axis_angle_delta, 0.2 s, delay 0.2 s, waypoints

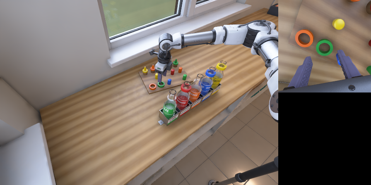R 735 43 82, 0 0 -100, 50 -87 0, 53. Base. Camera 248 426 661, 59 -28 -76, -47 -88 -4

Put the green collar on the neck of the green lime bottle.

position: 0.2 0.1 -5.3; rotation: 0.08 -0.98 -0.20 0.1; gripper: 1.3
base: 0.0 0.0 0.0
